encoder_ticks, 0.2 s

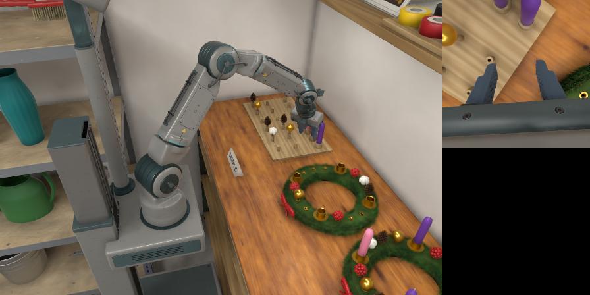R joints -29 34 -18 93 29 39 -44, 644 195 120, 27 21 -94, 62 -78 0, 48. Torso joints 504. Base. Camera 85 -814 909, 16 78 -61, 97 -22 -2
1720,2436,1838,3103,2378,2495,1551,48,504,0,0,2048

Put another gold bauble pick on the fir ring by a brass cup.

1620,2447,1801,3101,2356,2472,1700,48,504,0,0,2048
